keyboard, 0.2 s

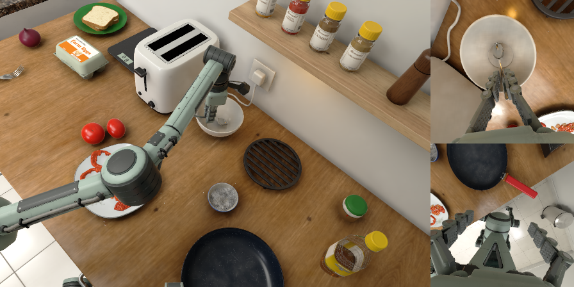R 6 518 -7, 0 100 0, 4 0 -100, 116. L 75 715 584, 1 99 12, 22 12 -97, 12. Camera 786, 11 82 56, 99 -13 0

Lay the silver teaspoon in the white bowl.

L> z11
